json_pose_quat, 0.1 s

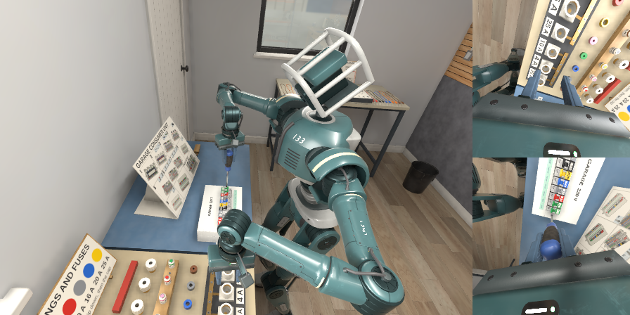R 324 -111 228, 0 1 -100, 96 29 0, 29. L 392 378 196, 2 0 -100, 100 -1 2, 42. Base. Camera 473 729 847, -17 -80 -58, -98 17 6
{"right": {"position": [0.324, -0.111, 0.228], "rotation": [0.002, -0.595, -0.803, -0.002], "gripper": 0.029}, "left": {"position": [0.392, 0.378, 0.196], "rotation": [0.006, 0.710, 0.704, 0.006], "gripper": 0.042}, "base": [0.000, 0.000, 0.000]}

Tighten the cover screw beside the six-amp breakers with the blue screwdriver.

{"right": {"position": [0.326, -0.111, 0.225], "rotation": [0.000, -0.775, -0.632, 0.002], "gripper": 0.000}, "left": {"position": [0.393, 0.377, 0.196]}}
